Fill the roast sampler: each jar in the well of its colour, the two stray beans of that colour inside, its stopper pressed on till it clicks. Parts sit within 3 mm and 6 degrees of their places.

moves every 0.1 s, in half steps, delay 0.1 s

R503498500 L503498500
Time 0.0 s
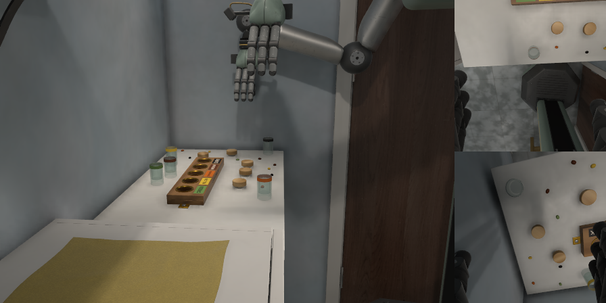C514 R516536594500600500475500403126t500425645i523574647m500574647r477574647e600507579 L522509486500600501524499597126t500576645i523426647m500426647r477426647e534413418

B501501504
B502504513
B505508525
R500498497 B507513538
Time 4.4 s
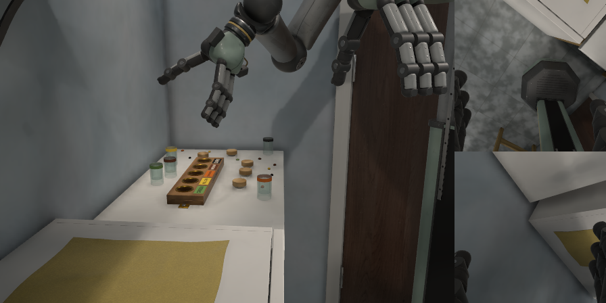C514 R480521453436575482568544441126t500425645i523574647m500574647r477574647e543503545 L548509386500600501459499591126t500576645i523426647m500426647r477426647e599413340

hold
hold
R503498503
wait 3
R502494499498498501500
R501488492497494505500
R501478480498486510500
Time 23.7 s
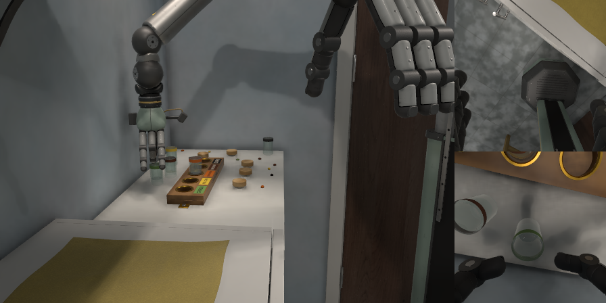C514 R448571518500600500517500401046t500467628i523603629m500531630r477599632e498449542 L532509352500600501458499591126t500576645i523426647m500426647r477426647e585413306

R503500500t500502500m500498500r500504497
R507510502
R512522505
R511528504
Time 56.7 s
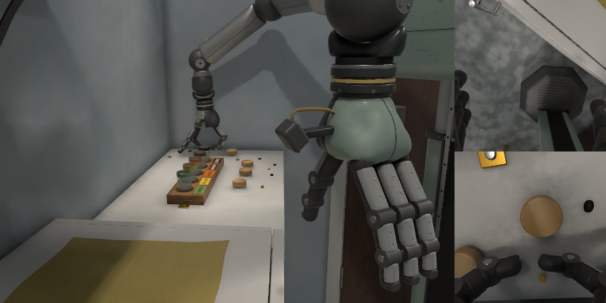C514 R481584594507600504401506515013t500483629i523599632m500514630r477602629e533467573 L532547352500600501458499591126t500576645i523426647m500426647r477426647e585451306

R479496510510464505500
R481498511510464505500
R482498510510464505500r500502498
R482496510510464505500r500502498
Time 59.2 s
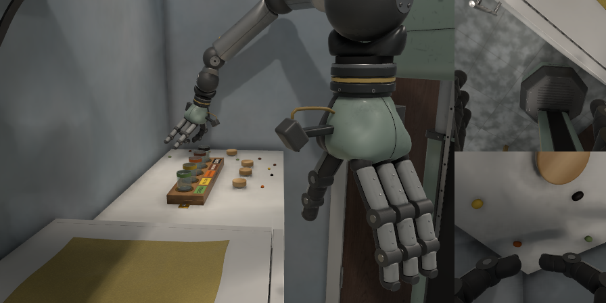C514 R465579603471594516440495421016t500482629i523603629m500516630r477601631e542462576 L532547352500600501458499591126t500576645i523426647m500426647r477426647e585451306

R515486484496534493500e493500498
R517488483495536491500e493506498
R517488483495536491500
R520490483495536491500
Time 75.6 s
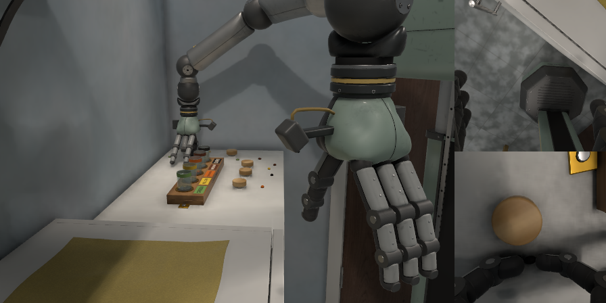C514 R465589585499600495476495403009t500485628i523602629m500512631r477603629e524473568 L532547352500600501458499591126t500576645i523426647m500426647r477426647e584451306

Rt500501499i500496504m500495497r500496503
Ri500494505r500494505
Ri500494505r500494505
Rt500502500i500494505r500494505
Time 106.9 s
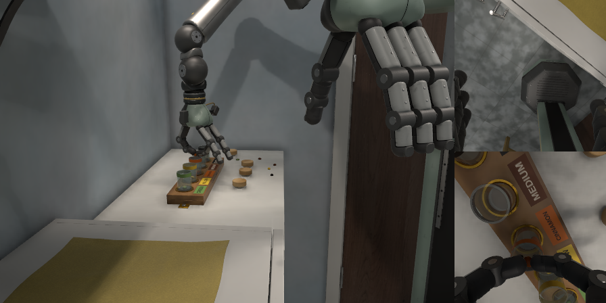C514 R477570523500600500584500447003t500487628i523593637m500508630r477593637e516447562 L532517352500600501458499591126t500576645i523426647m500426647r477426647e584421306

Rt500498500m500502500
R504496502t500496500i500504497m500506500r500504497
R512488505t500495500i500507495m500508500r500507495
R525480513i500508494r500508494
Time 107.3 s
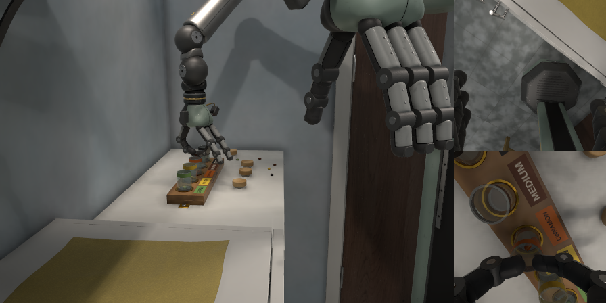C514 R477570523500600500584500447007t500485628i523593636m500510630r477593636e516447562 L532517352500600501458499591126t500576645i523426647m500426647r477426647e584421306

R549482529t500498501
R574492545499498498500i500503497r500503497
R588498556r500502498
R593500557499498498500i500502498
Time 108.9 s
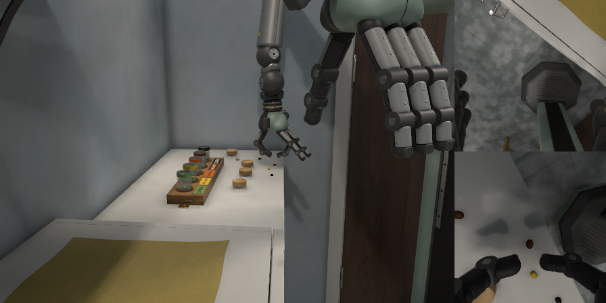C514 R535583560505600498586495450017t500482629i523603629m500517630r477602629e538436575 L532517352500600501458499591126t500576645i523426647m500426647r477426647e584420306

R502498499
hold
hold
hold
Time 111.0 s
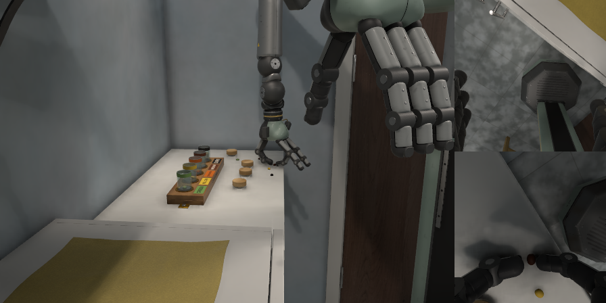C514 R534589560503600497582495443010t500485628i523603629m500513630r477602629e533441573 L532517352500600501458499591126t500576645i523426647m500426647r477426647e584420306

hold
Rt500498501m500499500
Rt500501500i500498502m500497498r500499502
Ri500494505m500495498r500495504
Ri500494505r500494505
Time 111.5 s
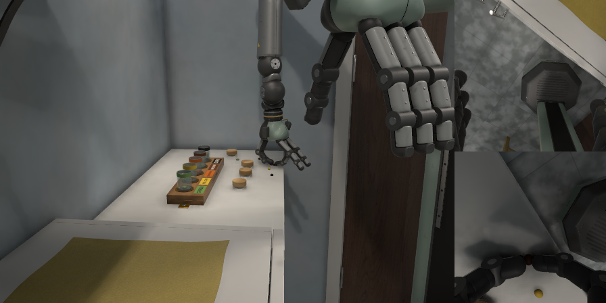C514 R535589560504600497582495443005t500487628i523603629m500509630r477602629e533442573 L532517352500600501458499591126t500576645i523426647m500426647r477426647e584420306

Rt500502500i500494505r500494505
Ri500494505r500494505
Ri500494505m500496498r500493505
Ri500495504r500493504
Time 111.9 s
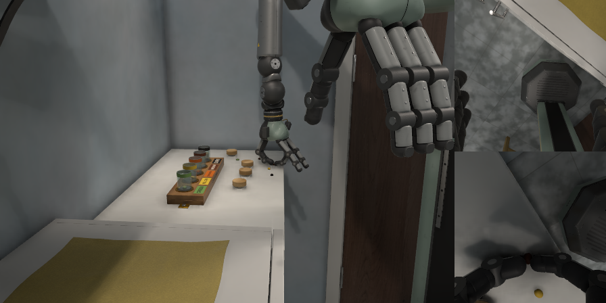C514 R535589560504600497582495443003t500487628i523596635m500508630r477595635e533442573 L532517352500600501458499591126t500576645i523426647m500426647r477426647e584420306

Ri500498502r500494504
Rr500493504
R504496499i500501499m500497499r500495503
R504490499r500498501
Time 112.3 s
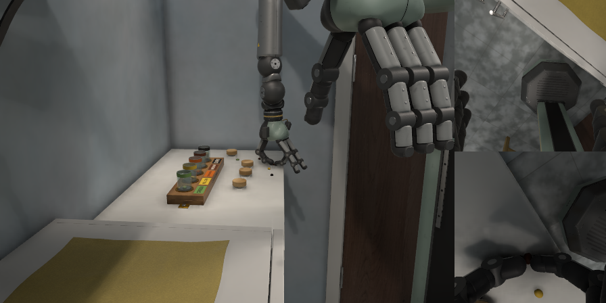C514 R535589560504600497582495443003t500487628i523590639m500508630r477587641e533442573 L532517352500600501458499591126t500576645i523426647m500426647r477426647e584420306

R503484500i500504497m500498499r500502499
R500478500i500505496r500504498
R499470498500496500500i500506496r500504497
R496460495500492500500t500501499r500504498
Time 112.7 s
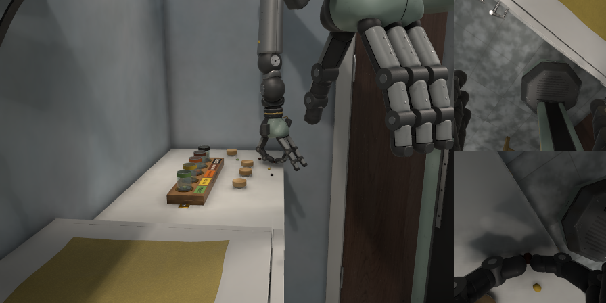C514 R535587560504600497582495443003t500487628i523590639m500508630r477586641e535439574 L532517352500600501458499591126t500576645i523426647m500426647r477426647e584420306

R478448490501484502500i500505496m500499499r500503498e524460506
R454440481501478502500i500504497r500502498
R434444473501474502500m500498500r500501499
R419456468501474502500t500502500r500502499
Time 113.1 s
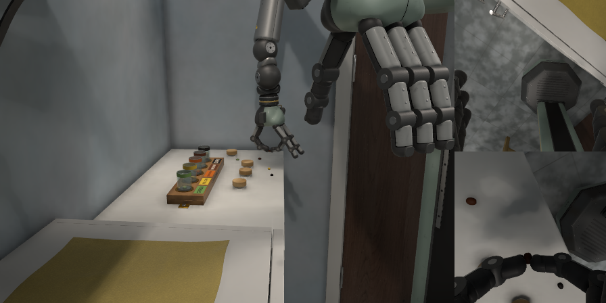C514 R530576558504600498588496453003t500487628i523593637m500508630r477590639e540430575 L532517352500600501458499591126t500576645i523426647m500426647r477426647e584420306

R414468466501472502500i500502498r500502499
R410478464501472502500m500498499
R407484464500474503500
R407488464500472503500
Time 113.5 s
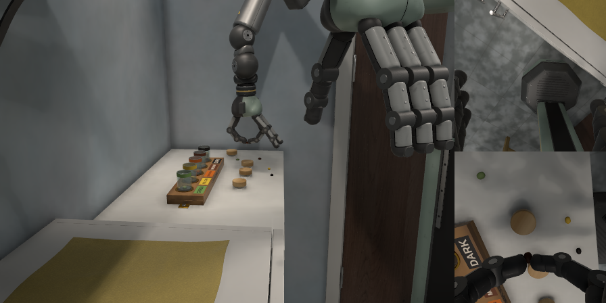C514 R511569551503600499596497472003t500487629i523594637m500508631r477592637e539431575 L532517352500600501458499591126t500576645i523426647m500426647r477426647e584420306

R409492463501472502500
R409494463501472502500
R414498466500474503500
R423502469500478503500
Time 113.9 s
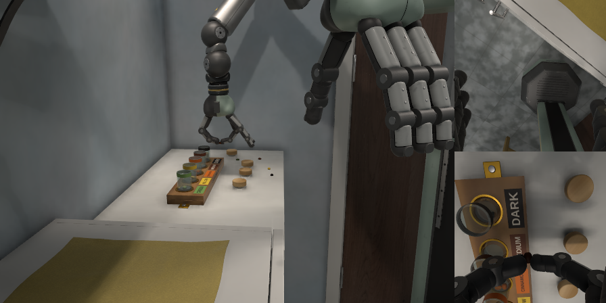C514 R490567543501600500600498493003t500487629i523592638m500508631r477592637e530438571 L532517352500600501458499591126t500576645i523426647m500426647r477426647e584420306

R449510478501484502500
R477518489501490502500
R490512495
hold
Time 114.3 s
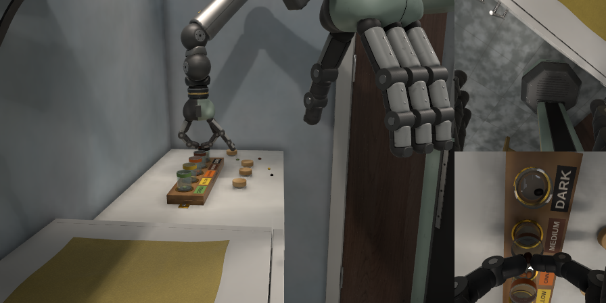C514 R478569539501600500600499506003t500487629i523592638m500508631r477592637e523445567 L532517352500600501458499591126t500576645i523426647m500426647r477426647e584420306

R503498500
hold
hold
hold
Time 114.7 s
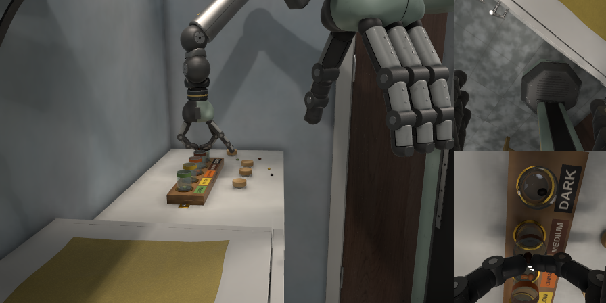C514 R477570539500600500600500506003t500487629i523592638m500508631r477592637e523445567 L532517352500600501458499591126t500576645i523426647m500426647r477426647e584420306

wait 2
R504496499
hold
R503498500
hold
Rt500501499i500503498m500499499
R502500499t500499500i500501500m500499500
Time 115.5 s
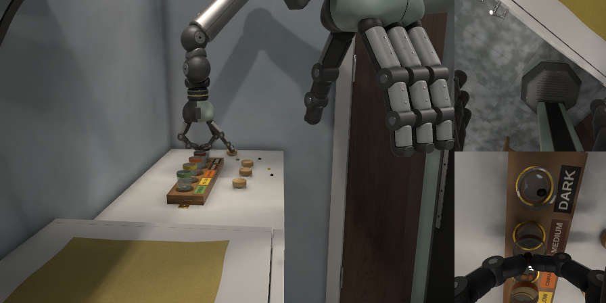C514 R478570539500600500600500506003t500487629i523592638m500508631r477592637e523445567 L532517352500600501458499591126t500576645i523426647m500426647r477426647e584420306

R502502499m500501500
Rt500499500
Rt500498500i500501499m500504500r500502499
Rt500495500i500506496m500507500r500506496
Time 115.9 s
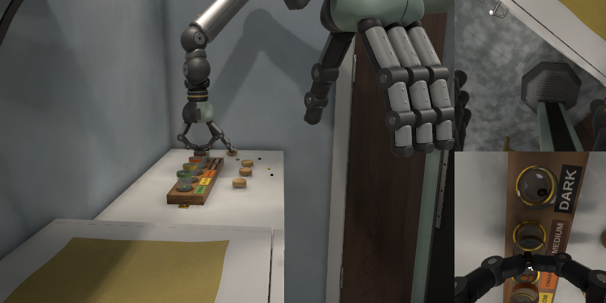C514 R478571539500600500600500506004t500487629i523592638m500508631r477592637e523445567 L532517352500600501458499591126t500576645i523426647m500426647r477426647e584420306

R508492503500496500500t500495500i500508494m500507500r500507494
R518480511500492500500t500497500i500507494m500505500r500506495
R536478529500486500500i500505496
R560488551499476498500
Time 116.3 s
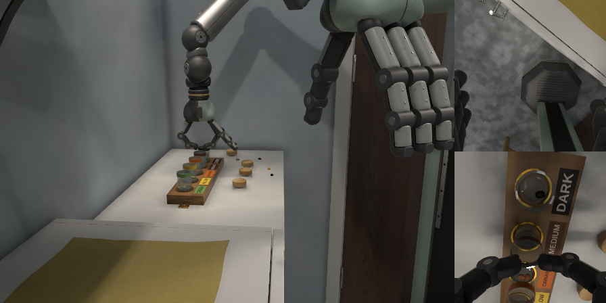C514 R479569540500600500600500509015t500482629i523600632m500515631r477598633e524444568 L532517352500600501458499591126t500576645i523426647m500426647r477426647e584420306

R580496568500470497500i500504496r500504496
R587500572500466497500i500503497r500503497e547462523
R587504572500466497500r500503497e541466517
R586508571502466499500r500503498e535470512
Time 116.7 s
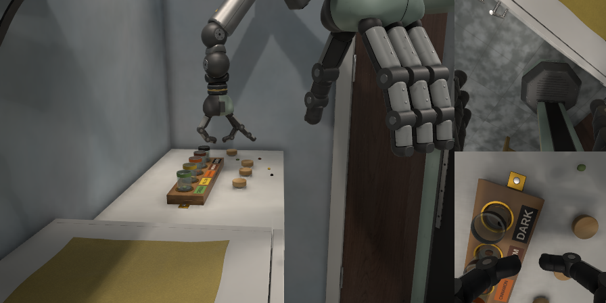C514 R494568553502600500595498530017t500482629i523600631m500516631r477600632e533435573 L532517352500600501458499591126t500576645i523426647m500426647r477426647e584420306

R584514572502466499500e525472507
R583520571500466497500e518486505
R580532568502468499500
R571546560500468500500
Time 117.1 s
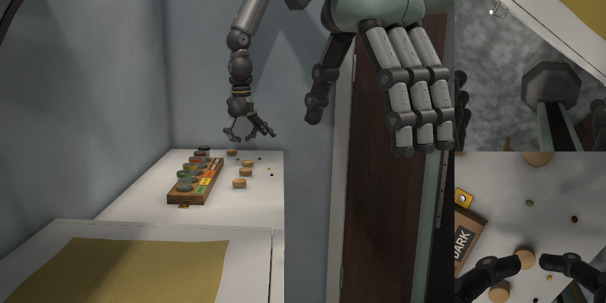C514 R513571569504600502584496553017t500482629i523600632m500516631r477602630e540430575 L532517352500600501458499591126t500576645i523426647m500426647r477426647e584420306

R556552546502472499500
R531546526502480499500
R514532509502488499500
R507514502
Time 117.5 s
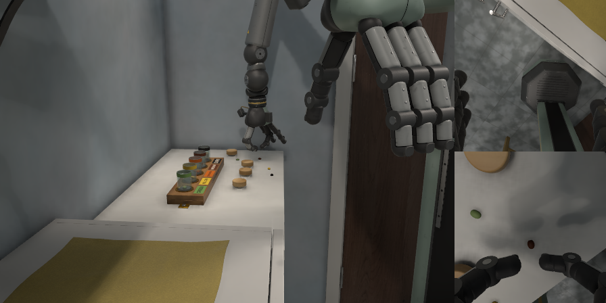C514 R524582579504600503572495569017t500482629i523600632m500516631r477602629e536435574 L532517352500600501458499591126t500576645i523426647m500426647r477426647e584420306

R504502499501498502500
hold
hold
R500506500500494500500
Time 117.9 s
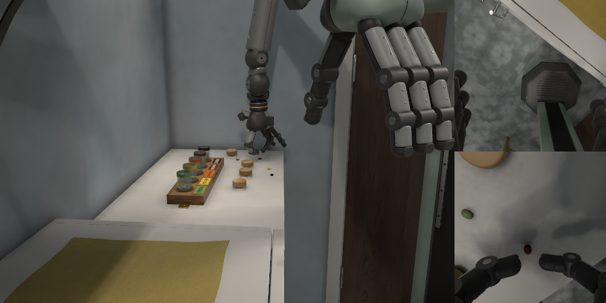C514 R525584580503600503570495571017t500482629i523600632m500516631r477602629e535437573 L532517352500600501458499591126t500576645i523426647m500426647r477426647e584420306

R497516500500488500500
R499520498500484500500
R502520499500484500500
R503514500
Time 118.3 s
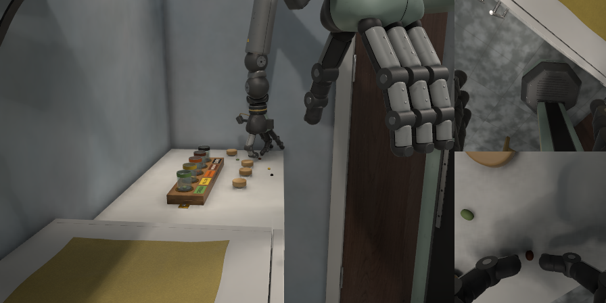C514 R524587580503600504564495576017t500482629i523600632m500516631r477602629e533440573 L532517352500600501458499591126t500576645i523426647m500426647r477426647e584420306

R503508497
hold
hold
R503502500t500501501m500498500
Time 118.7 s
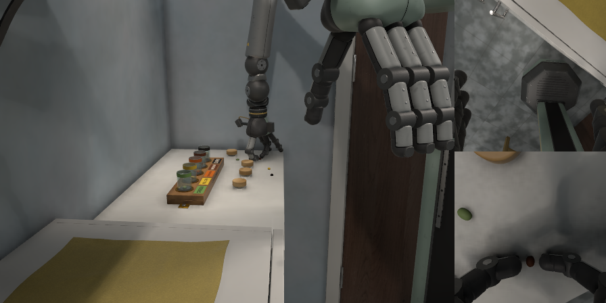C514 R524589579503600504561495579016t500483628i523600632m500516631r477602629e532442572 L532517352500600501458499591126t500576645i523426647m500426647r477426647e584420306

Rt500504501m500495500
hold
Rm500495500
Rt500503501
Rt500500501m500499500
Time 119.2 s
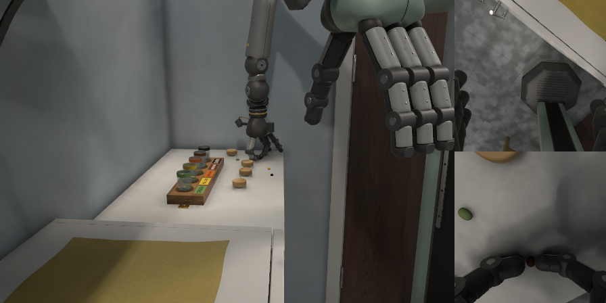C514 R524589579503600504561495579008t500486628i523600632m500511631r477602629e532442572 L532517352500600501458499591126t500576645i523426647m500426647r477426647e584420306

Rt500501500i500502498m500497498r500498501
Rt500501499i500498501m500495497r500494505
Ri500496504r500494505
Rt500501500i500495504r500494505
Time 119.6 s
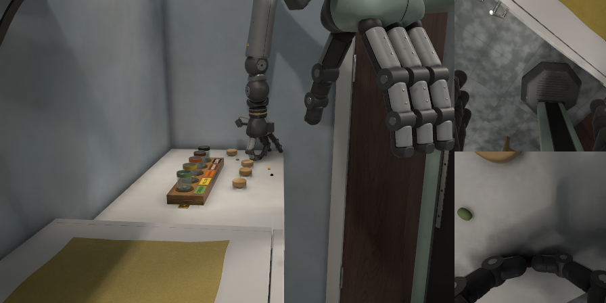C514 R524590579503600504561495579004t500487627i523598633m500508629r477600631e532442572 L532517352500600501458499591126t500576645i523426647m500426647r477426647e584420306

Rt500502500m500497499r500494505
Ri500496503r500493505
Rm500497499r500493504
Rm500496499r500493504
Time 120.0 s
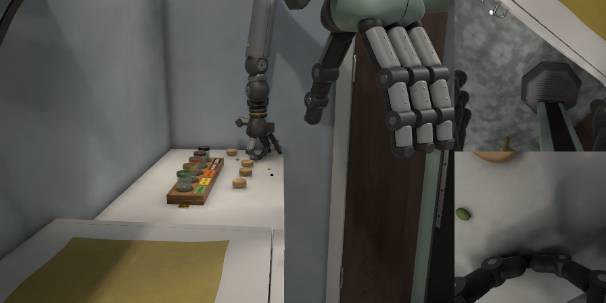C514 R524589580503600504561495579003t500487628i523595636m500508629r477594636e532442572 L532517352500600501458499591126t500576645i523426647m500426647r477426647e584420306

Ri500497502r500493504
Rr500493504
R499496496r500494504
R499490496t500502500m500498499r500495503
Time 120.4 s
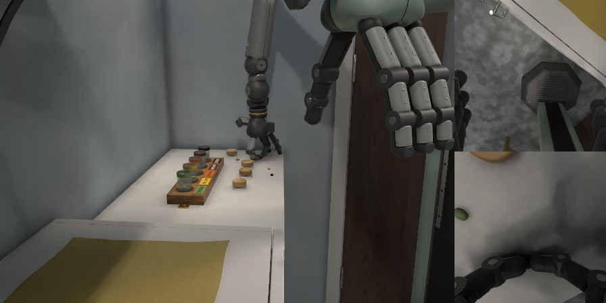C514 R524589580504600505561494579002t500487628i523593637m500507630r477591638e532442572 L532517352500600501458499591126t500576645i523426647m500426647r477426647e584420306

R500484497r500497502
R502480499r500499501
R502470499500504500500t500501500r500502499
R496460495500508500500i500501499r500503499
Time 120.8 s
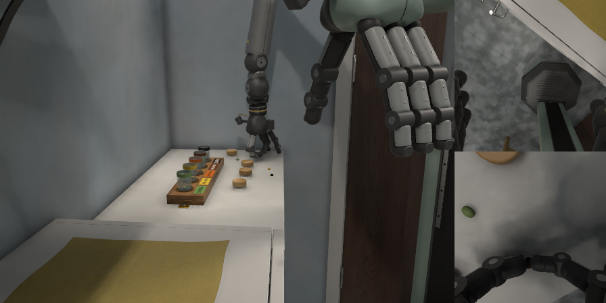C514 R524587579503600504561495579002t500488628i523592638m500507630r477588640e533439573 L532517352500600501458499591126t500576645i523426647m500426647r477426647e584420306

R481448482498514501500r500503498
R465438466498520501500
R447444451498524501500r500502498
R436456442498526501500r500502499
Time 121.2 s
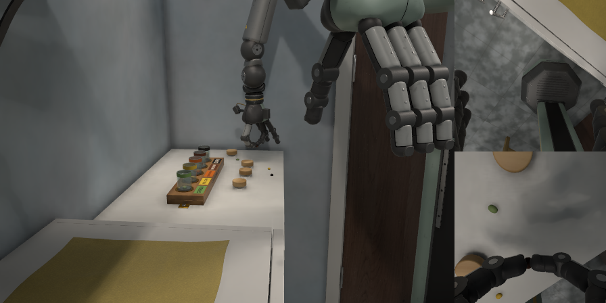C514 R519576576503600503569496572002t500488628i523592637m500507630r477590639e538430575 L532517352500600501458499591126t500576645i523426647m500426647r477426647e584420306

R431470436498528501500m500498499
R428478436498528501500
R426484434498526501500
R426488434500526503500r500501499
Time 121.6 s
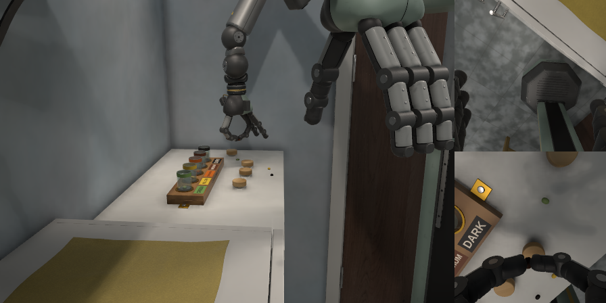C514 R504569562503600501582497557002t500488629i523592637m500507630r477593637e537431574 L532517352500600501458499591126t500576645i523426647m500426647r477426647e584420306

R428492433500526503500
R428494433498526504500
R431498436500524503500
R439502445498522501500
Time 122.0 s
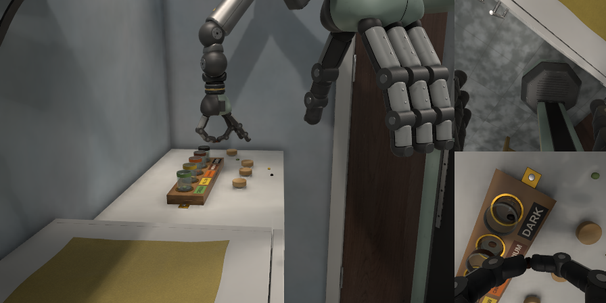C514 R488567548501600500592499539002t500488629i523592637m500507630r477593637e530438572 L532517352500600501458499591126t500576645i523426647m500426647r477426647e584420306

R459510462498516501500
R479518479501510502500
R495514491
hold
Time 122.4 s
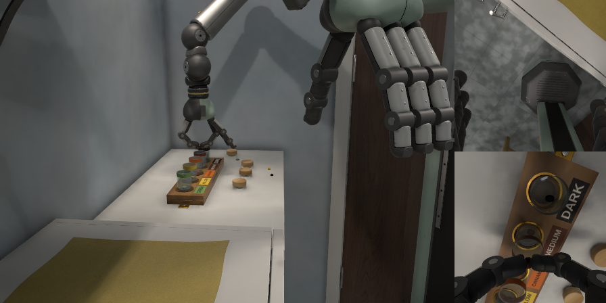C514 R477570539500600500596500527002t500488629i523592637m500507630r477594636e523445567 L532517352500600501458499591126t500576645i523426647m500426647r477426647e584420306

R503498500
hold
Rm500499499r500499500
R502500499t500501500r500499500
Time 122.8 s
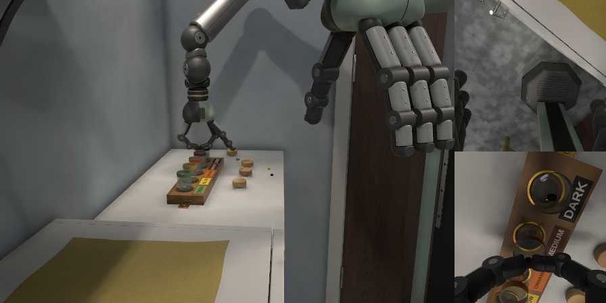C514 R478570539500600500596500527002t500488629i523592637m500507630r477594636e523445567 L532517352500600501458499591126t500576645i523426647m500426647r477426647e584420306

Rt500499500m500501500r500501500
R503500500
Rt500498500m500501500
Rt500496500i500504497m500505500r500502498
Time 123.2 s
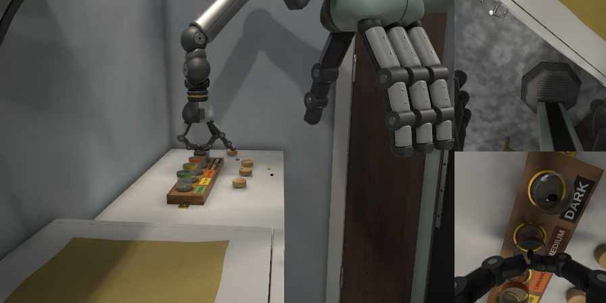C514 R477571539500600500596500527004t500487629i523592637m500508630r477595636e523445567 L532517352500600501458499591126t500576645i523426647m500426647r477426647e584420306

R503496500t500494500i500507495m500508500r500504497
R509486508500502500500i500508494
R518478521t500498500i500506495
R538484546499504498500r500504497
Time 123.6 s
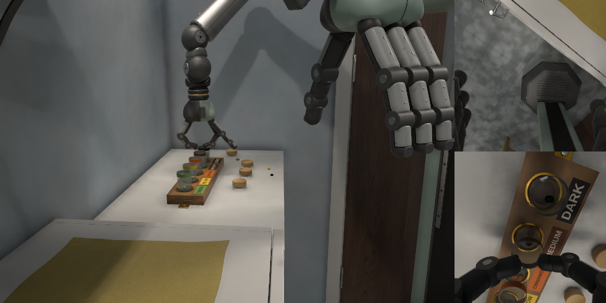C514 R478569540500600500597500526016t500482629i523600632m500515630r477597634e523444568 L532517352500600501458499591126t500576645i523426647m500426647r477426647e584420306

R556494570500506497500r500504496
R565502584500508497500i500502498r500504496
R566508588500508497500e537474518 Le498498501
R567516585500508497500
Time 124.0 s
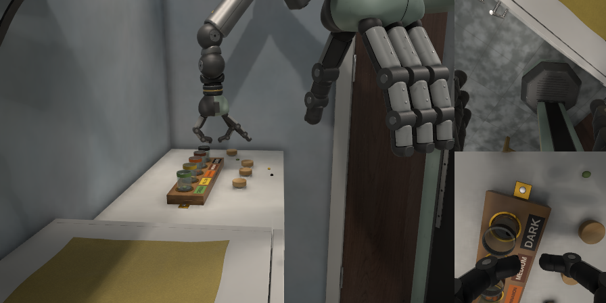C514 R490569556502600500598498522017t500482628i523601631m500516631r477601630e531437572 L532517352500600501458499591126t500576645i523426647m500426647r477426647e584420306

R563524581500508497500i500503497
R559540573500508497500
R548552564502508499500
R533552540502506499500
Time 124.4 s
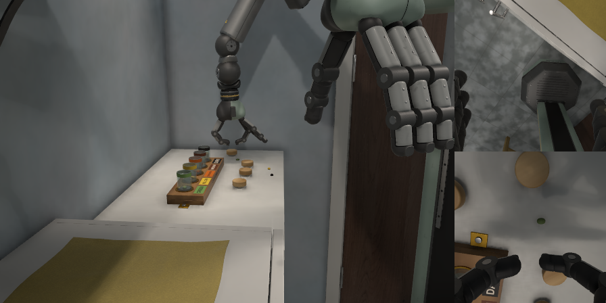C514 R503576573504600500599496516017t500482629i523600631m500516631r477602629e534435573 L532517352500600501458499591126t500576645i523426647m500426647r477426647e584420306

R516544518
R507524505
R503506500
hold
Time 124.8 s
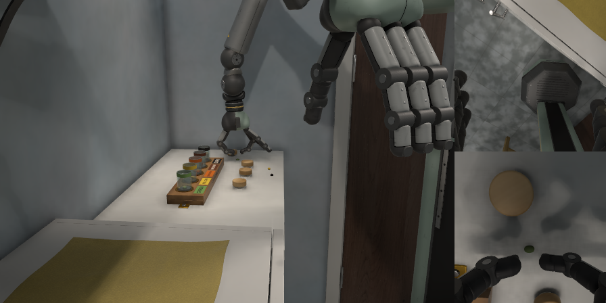C514 R506584577505600500599495514017t500482629i523600631m500516631r477602629e531441572 L532517352500600501458499591126t500576645i523426647m500426647r477426647e584420306

hold
R503514500t500498500m500502500
R500528500
R500526500
